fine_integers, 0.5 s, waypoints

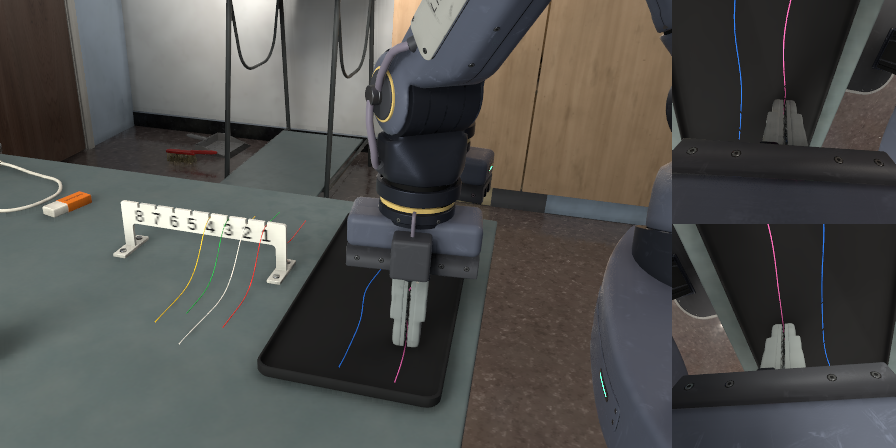R 363 -91 866, 0 0 -100, 99 -13 0, 2. L 358 83 866, 0 0 -100, -100 -10 0, 2. Base. Camera 287 592 1215, 24 -87 -43, -96 -28 2
36293,-9079,86609,-23621,-20708,56,172,35826,8256,86624,23270,-21066,-16,176,0,0,0

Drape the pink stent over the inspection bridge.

38676,-9288,92217,-23054,-21372,-1,572,38411,8250,92236,22854,-21520,0,575,15,-23,4
